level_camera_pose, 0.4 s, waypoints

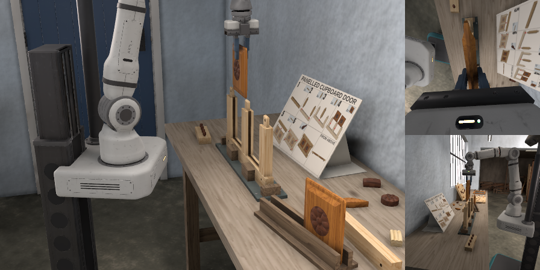R 127 343 1804, 0 100 0, 97 0 23, 22. Base. Camera 739, -1 33 94, 100 2 0
R532586701500600500597500523022 B500500500

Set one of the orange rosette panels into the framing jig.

R532623701500600500597500523000
